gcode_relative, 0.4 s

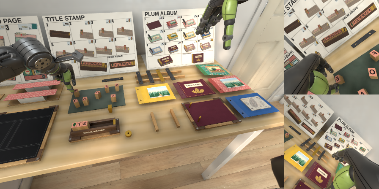R 420 -327 278, 0 0 -100, 100 0 0, 96, tips 15 -12 123, 21 106 124, 4 106 125, -13 107 122, -28 104 102. L 601 133 60, 0 0 -100, -100 8 0, 17, tips 15 -24 124, 15 -70 126, 6 -44 74, -9 -40 66, -21 -39 60. Base. Camera 102 -25 416, 70 -21 -68, -28 -96 0

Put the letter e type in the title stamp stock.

T2 G91 G1 X0.4 Y-0.4 Z-9.6 A-0.1 B-0.5 C-0.5 S16.3
